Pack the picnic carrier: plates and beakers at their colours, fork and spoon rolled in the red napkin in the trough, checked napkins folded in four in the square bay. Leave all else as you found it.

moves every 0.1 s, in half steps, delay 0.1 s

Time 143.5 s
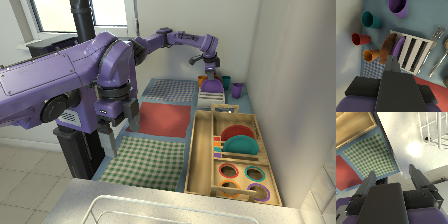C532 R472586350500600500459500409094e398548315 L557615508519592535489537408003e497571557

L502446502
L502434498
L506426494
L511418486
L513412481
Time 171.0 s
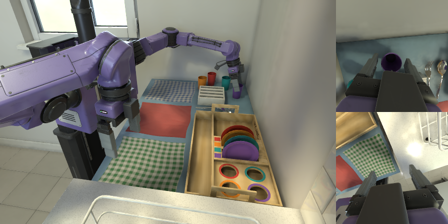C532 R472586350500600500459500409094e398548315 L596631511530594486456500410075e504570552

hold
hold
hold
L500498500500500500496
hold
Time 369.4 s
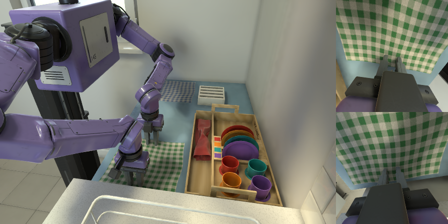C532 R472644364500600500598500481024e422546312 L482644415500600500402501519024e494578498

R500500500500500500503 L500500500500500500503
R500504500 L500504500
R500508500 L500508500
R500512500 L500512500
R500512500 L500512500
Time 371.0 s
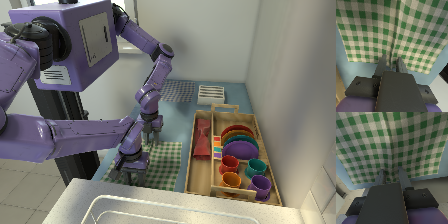C532 R472645364500600500598500482037e423546312 L482645415500600500402500519030e494578497

hold
hold
R500504500500500500503
hold
hold
R500504500500500500497
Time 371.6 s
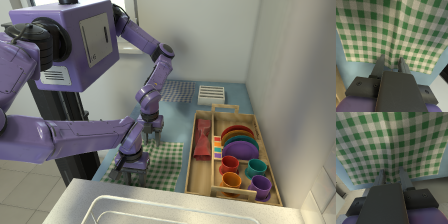C532 R472645364500600500598500482040e423547312 L482645415500600500402500519040e494578497

hold
hold
hold
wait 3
R500504500500500500503
hold
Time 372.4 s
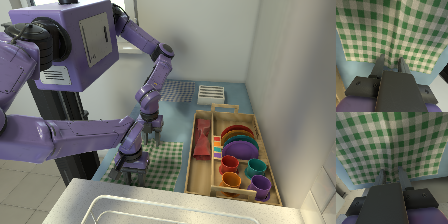C532 R472645364500600500598500482037e423547312 L482645415500600500402500519040e494578497

hold
R500504500500500500497
hold
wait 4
R500504500500500500503
hold
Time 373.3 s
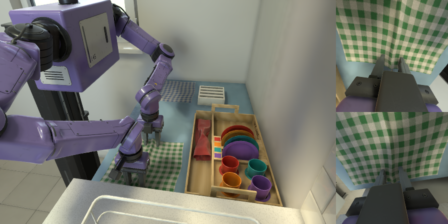C532 R472645364500600499598500482037e423547312 L482645415500600500402500519040e494578497

R500504500500500500497
hold
hold
hold
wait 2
R500504500500500500503
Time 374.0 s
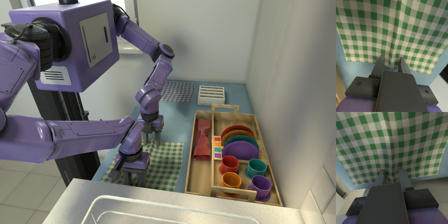C532 R472645364500600499598500482037e423547312 L482645415500600500402500519040e494578497

hold
R500504500500500500497
hold
hold
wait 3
R500504500500500500503
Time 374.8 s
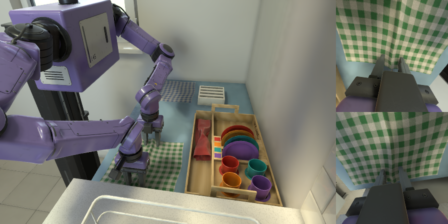C532 R472645364500600499598500482037e423547312 L482645415500600500402500519040e494578497

hold
hold
R500504500500500500497
hold
hold
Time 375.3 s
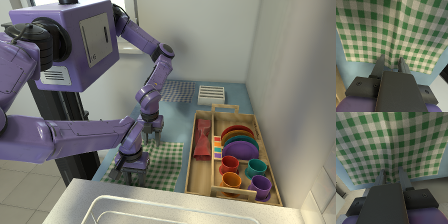C532 R472645364500600499598500482037e423547312 L482645415500600500402500519040e494578497

R500504500500500500495 L500504500500500500493
hold
L500504500500500500497
hold
hold
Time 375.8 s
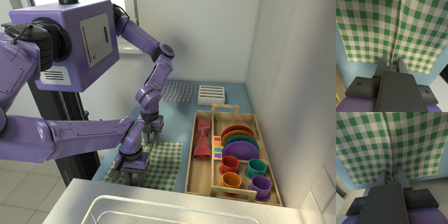C532 R472645364500600499598500482032e423547312 L482645415500600500402500519030e494578497

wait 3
L500504500500498500503
hold
L500504500500500500497
Le496508504
hold
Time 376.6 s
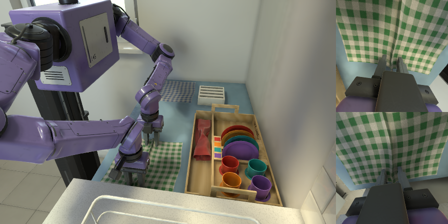C532 R472645364500600499598500482032e423547312 L482645415500600500402500519030e494578497

hold
hold
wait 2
L502504502500500500503
hold
hold
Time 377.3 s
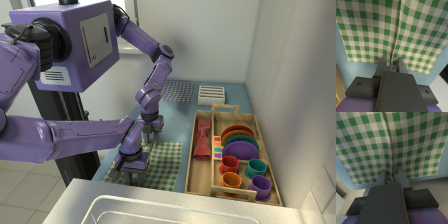C532 R472645364500600499598500482032e422547312 L482645415500600500402500519032e494579497

L502504500500500500497
hold
hold
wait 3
L500504500500500500503
hold
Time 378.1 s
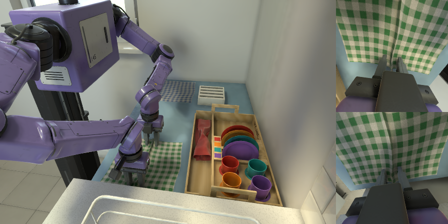C532 R472645364500600499598500482032e423547312 L482645415500600500402500519030e494579497

hold
L502504500500500500497
hold
hold
hold
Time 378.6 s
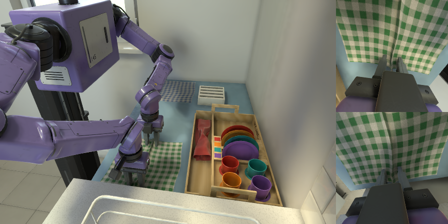C532 R472645364500600499598500482032e422547312 L482645415500600500402500519030e494579497

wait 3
L500504502500500500503
hold
L500504502500500500497
hold
hold
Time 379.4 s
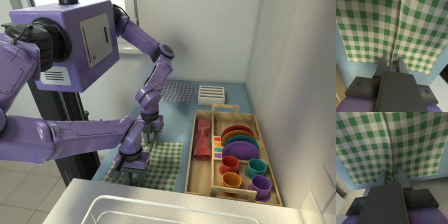C532 R472645364500600499598500482032e422547312 L482645415500600500402500519030e494579497

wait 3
L502504500500498500503
hold
hold
L500504500500500500497
hold
hold
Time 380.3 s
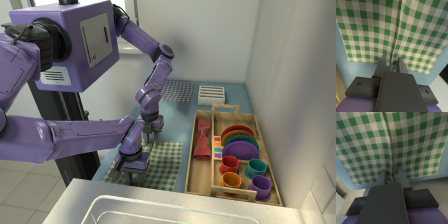C532 R472645364500600499598500482032e423547312 L482645415500600500402500518030e494579497

R500504498500500500493 L502504500500500500495
hold
R502504498500500500497
hold
hold
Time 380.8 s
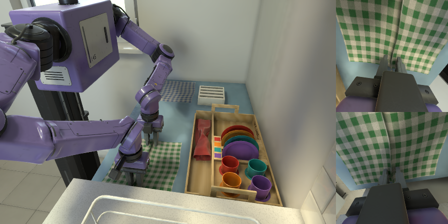C532 R472645364500600500598500482022e422547312 L482645415500600500402500518025e494579497

hold
hold
hold
R500504500500500500503
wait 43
R500502500500500500493 L500502500500500500493
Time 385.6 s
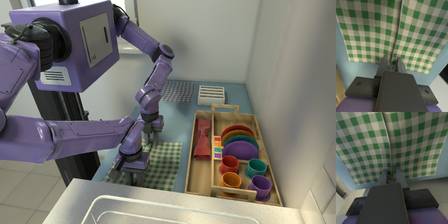C532 R472645364500600499598500482025e423547312 L482645415500600500402500518025e494579497

hold
R500500498500500500493 L500500500500500500493
R500498498
R500498500500500500496 L500498502500500500496
hold
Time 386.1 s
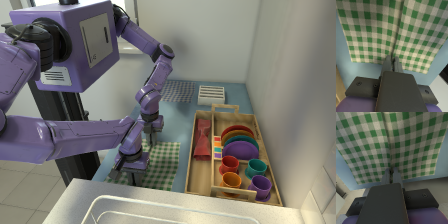C532 R472645364500600500598500482004e422547312 L482645415500600500402500518004e494579497

R500500500500500500497 L500498502498500500497
L500500500
hold
R500500500 L500500500500500500500
L500500500
R500500500500500500504 L500500500500500500504
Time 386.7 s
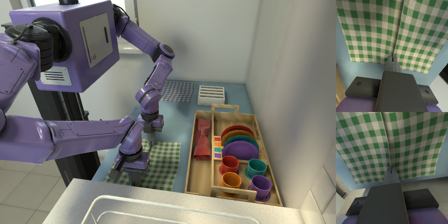C532 R472645364500600500598500482002e422547312 L482645415500600500402500518002e494579498

hold
hold
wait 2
R500488502 L500488502
R502472502 L500474502e506492502
R502452504 L502452504e512482503
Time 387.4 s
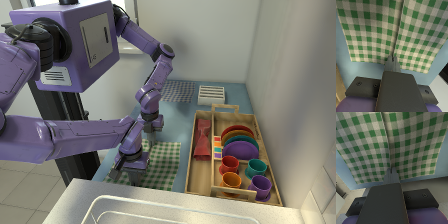C532 R472644364500600500598500482002e422547312 L482644415500600499402500518002e494578498

R504438506 L502438506e516474505
R504428510 L504428508e522466505
R505424514 L503426514e524464509
R509424522 L509422522e525460517
R516422533 L514422533e525456527
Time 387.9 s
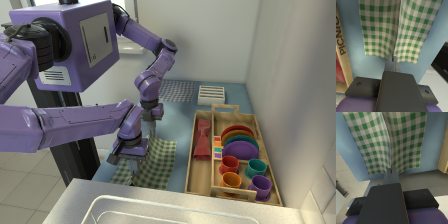C532 R472631366500600500598500482002e418543311 L483631417500600499402501518002e498573499

R522424543 L520422545e524454539
R526426551 L525426553e522454549
R531432556 L531432558e519454557
R539438560 L537438560e513458559
R551450563 L549450562e507464564
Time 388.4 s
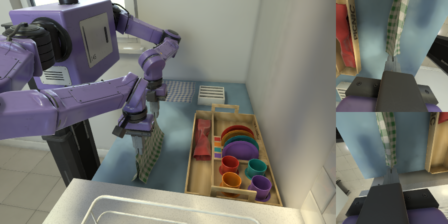C532 R477615375500600500598500482002e425541312 L487615426500600499402501518002e502564508

R563462563 L563462563e499474568
R573478564 L575478564e493482568
R579488562 L581490562e489490566
R583496560 L583496562e485494559
R583496560 L583498560e485492555
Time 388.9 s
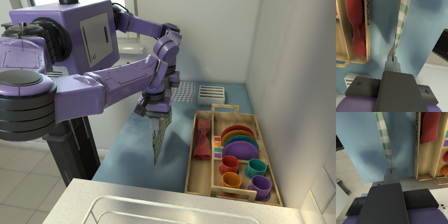C532 R491609388499600499598500482002e445539318 L501609439500600499402500518002e502559522

R583496560 L583498560e484494551
R581498558 L581498558e484496545
R570498549 L570498551
R556498539 L554498541
R533500524 L533498524
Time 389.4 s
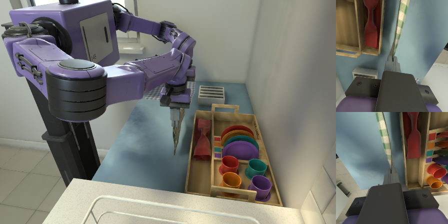C532 R507609400499600499598501482002e462539329 L517609451500600499402500518002e499558532

R515500511
L504500502
hold
R500500500
hold
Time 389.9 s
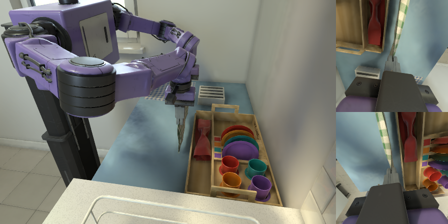C532 R510609402500600500598500482002e465539332 L520609453500600499402500518002e498558534

hold
hold
hold
hold
hold
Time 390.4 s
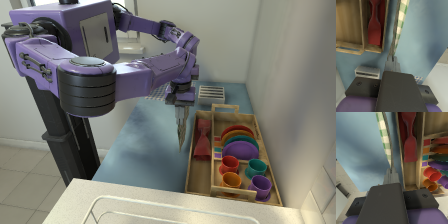C532 R510609402500600500598500482002e465539332 L520609453500600499402500518002e498558534

hold
hold
hold
hold
hold
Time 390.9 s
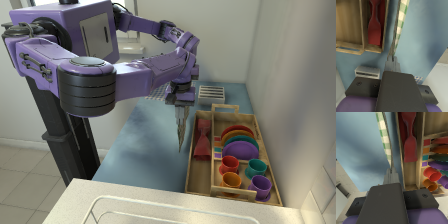C532 R510609402500600500598500482002e465539332 L520609453500600499402500518002e498558534

hold
hold
hold
hold
hold
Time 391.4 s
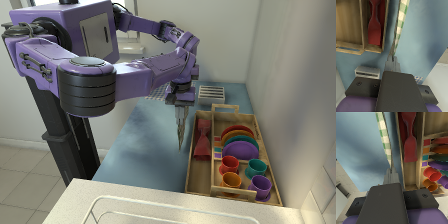C532 R510609402500600500598500482002e465539332 L520609453500600499402500518002e498558534

hold
hold
R496508500 L496508502
R490518502e496518498 L490518502
R480532503 L480532503500500498500
R472540507500500496500 L470542505500500496500
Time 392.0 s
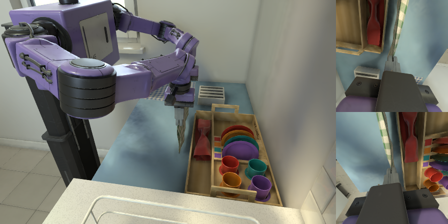C532 R509610402500600500598500482002e465540332 L519611453500600499402500518002e498558534

R462546506498500490500 L462546508498500490500e479528517
R453546510497500484500 L453546510497500486500e475530523
R447544509497500482500 L449542512497500482500e471530527
R445542511497500480500 L445540511497500480500e471528527
R445540511497500480500 L445540511497500480500
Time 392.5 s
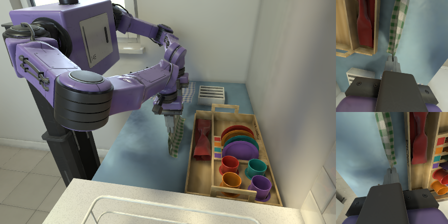C532 R500620404510600498598490482002e462545330 L509620455510599498402510518002e493564539

R447542509497500480500 L447542509497500480500
R447544509495500482500 L449544510497500482500
R449546510497500482500 L449546510495500482500
R449546512497500482500e494540506 L449546510495500482500e469530517
R449546512497500482500e492544506 L449548510495500482500e467532514
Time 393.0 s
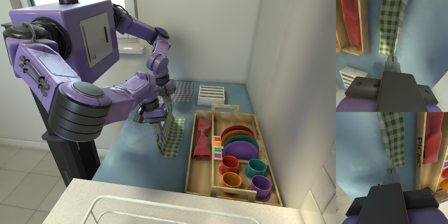C532 R490629405522597495596478482002e460550330 L500629457522597496404523518002e489568542

R449546510497500482500 L449546510497500482500e469532511
R449544510497500482500 L449544510497502482500e470530509
R453538510497500484500 L451538510497502484500
R455534510497500484500 L456534508497500484500
R460528508497500484500 L460530508497500486500
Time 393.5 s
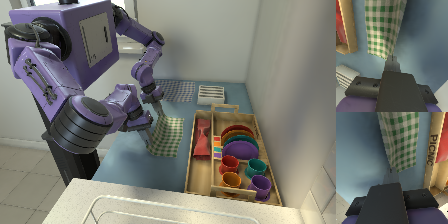C532 R479638408535594493592465483002e459560332 L489638459535593493408536517002e481575545

R462526508497500486500 L462526506497500486500
R468522506499500488500 L468522506497500488500
R474516505498500490500 L474516505498500490500
R484510503 L484510503
hold
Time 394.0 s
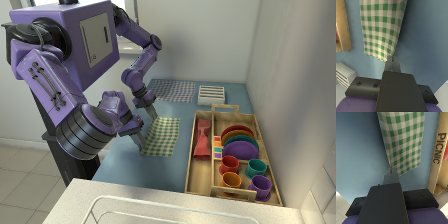C532 R473642409543590492588456483002e458566334 L483642460543590492412544517002e478579545

hold
hold
hold
R498498500500500500510 L498498500500500500510
R498498500500500500513 L498498500500500500513
R498496500 L498496500
